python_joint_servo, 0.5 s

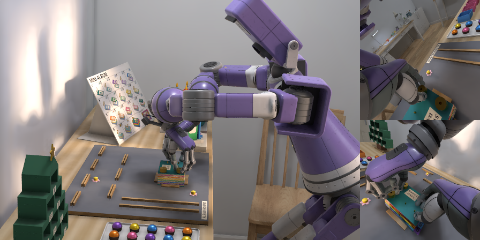R joints 113 41 -100 128 41 -56 91, 435 18 76, -10 32 -94, 95 31 0, 14, tips 15 33 124, 23 61 125, 6 62 125, -10 41 66. L joints 123 24 -106 93 114 -105 -144, 420 111 78, -1 -1 -100, 85 -53 0, 15, tips 16 -31 124, 24 -61 125, 6 -61 125, -10 -42 56. Torso joints 379. Base. Camera 365 1854 763, 4 -96 -28, -100 -5 6
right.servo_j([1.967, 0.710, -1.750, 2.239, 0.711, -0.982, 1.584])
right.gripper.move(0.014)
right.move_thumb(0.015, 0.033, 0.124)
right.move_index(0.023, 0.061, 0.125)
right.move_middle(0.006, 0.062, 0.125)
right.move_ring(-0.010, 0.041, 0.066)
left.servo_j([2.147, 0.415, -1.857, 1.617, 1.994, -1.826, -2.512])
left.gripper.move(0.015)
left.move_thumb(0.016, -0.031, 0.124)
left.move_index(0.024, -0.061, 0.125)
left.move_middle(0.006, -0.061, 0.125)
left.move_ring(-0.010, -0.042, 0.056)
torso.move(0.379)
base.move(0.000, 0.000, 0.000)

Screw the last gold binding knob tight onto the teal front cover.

right.servo_j([1.967, 0.710, -1.751, 2.236, 0.714, -0.981, 1.583])
right.gripper.move(0.016)
right.move_middle(0.006, 0.066, 0.128)
left.servo_j([2.175, 0.386, -1.888, 1.656, 1.940, -1.847, -2.620])
left.gripper.move(0.000)
left.move_thumb(0.016, -0.046, 0.120)
left.move_index(0.023, -0.055, 0.123)
left.move_middle(0.005, -0.055, 0.123)
left.move_ring(-0.010, -0.041, 0.057)
torso.move(0.378)
